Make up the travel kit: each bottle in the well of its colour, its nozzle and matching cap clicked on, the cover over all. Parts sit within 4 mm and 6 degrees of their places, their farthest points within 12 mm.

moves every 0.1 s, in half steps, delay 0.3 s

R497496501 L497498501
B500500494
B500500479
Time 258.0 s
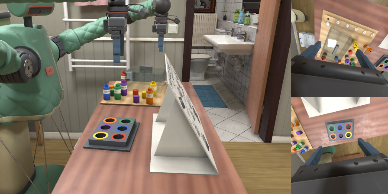C520 R476546463500600500499500400110e362498409 L518559594500600500499500400110e466521709

B500500461
L496496499 B500500450
B500500449
B500500459
B500500475
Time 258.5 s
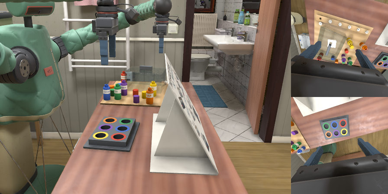C520 R466546452500600500491500400110e351498408 L518560580500600500491500400110e474521701

hold
hold
hold
hold
hold
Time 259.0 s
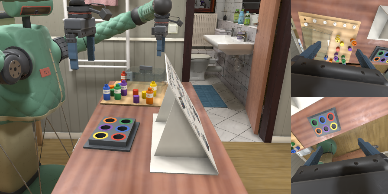C520 R453545440500600500482500402110e330498408 L517559563500600500481500402110e486521684

hold
R498496506
hold
hold
hold
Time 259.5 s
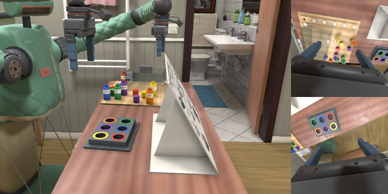C520 R452546440500600500481500402110e330498408 L516559562500600500481500402110e486521684

R495492490 L494500494
R492486479 L490506486500500500460
R490480461 L482520473500500500460
R489476444 L475536460500500500460
R484478427 L469554448500500500460
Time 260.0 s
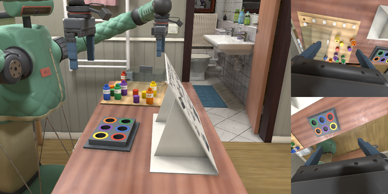C520 R452545439500600500481500402110e330499408 L516560562500600500481500402110e487521684

R483480417 L467564439498500499480e524522445
R481484410 L466574438e524524440
R479488409 L466572443
R479490409 L473572455500500500500
R481492412 L481564468
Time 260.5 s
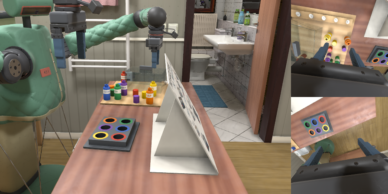C520 R449540420500600501482501402110e325505404 L509573548500600500481500402055e491524674

R483496423 L489548484
R484496438e502498501 L493530496
R490496465e502484507 L497512501
hold
hold
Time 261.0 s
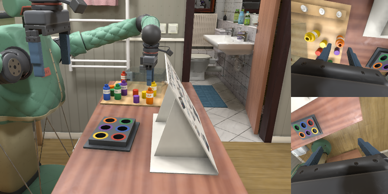C520 R445540397500600501482501402110e321514401 L504590539500600500482500402050e495531665

hold
R497496501 L497498501
hold
L497496503
R494492504 L496494505
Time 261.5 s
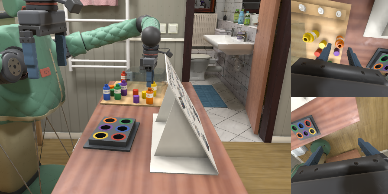C520 R444539394500600500481500402110e320513402 L504591538500600500482500402050e495532665

R494492504
hold
hold
L500514500
L500530500
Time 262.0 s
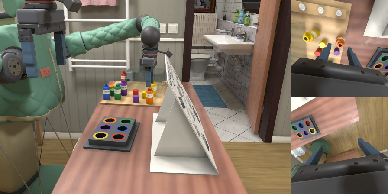C520 R443539394500600500481500402110e320513402 L503591539500600500481500402050e495532665

R497496501 L500542500e508522488
L497544501e508522488
R496496499 L497536501e508522490
R496496499 L497524503500500500479
R496496499 L497512501
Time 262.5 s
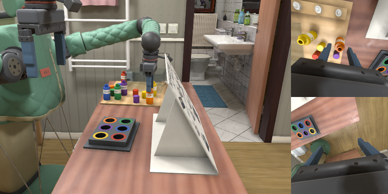C520 R443539394500600500481500402110e320513402 L504598538500600500482500402050e496534665

R496496499 L497500501
R496496499 L496484499
R496496499 L492470491
R497496497 L480462472
L467460453499500497496
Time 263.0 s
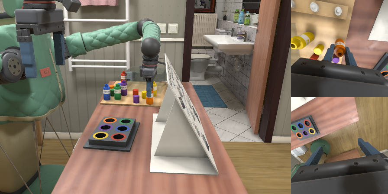C520 R443539393500600500481500402110e320513402 L503603538500600500482500402032e497537664

R498498499 L455464433e503478425
R498498499 L448474422500500500500e502480410
L441482416e503488402
R497496501 L441486416e501494401
R497494503 L443486416e498496405
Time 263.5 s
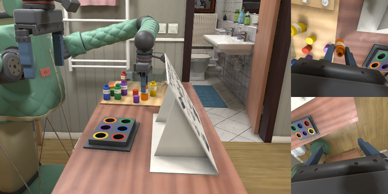C520 R443539392500600500481500402110e320513401 L496594526501600500482500402032e497532655

L441488416e494498403
L441490416e491500400
L441494416e487500399
L441498416e484504396
L446500419e482508401
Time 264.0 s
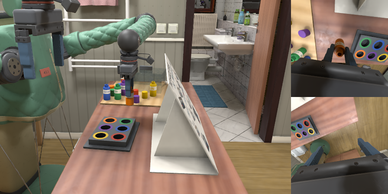C520 R443539391500600500481500402110e320513402 L481591503500600500482500402032e496528631

L452504429e482512412
L462510448e485514430
L476514469
L489514488
L496508499
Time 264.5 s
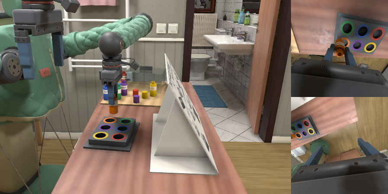C520 R443539391500600500481500402110e320513402 L467592482500600501482501402032e491527607

hold
hold
hold
hold
L499496502
R499498504
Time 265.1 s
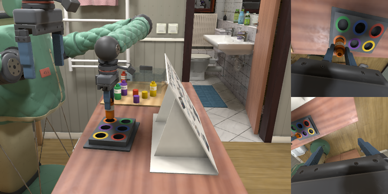C520 R443539392500600500481500402110e320513402 L465595479500600500482500402032e490529603

hold
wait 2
L499504502
L497512501
L497518501
L499520504
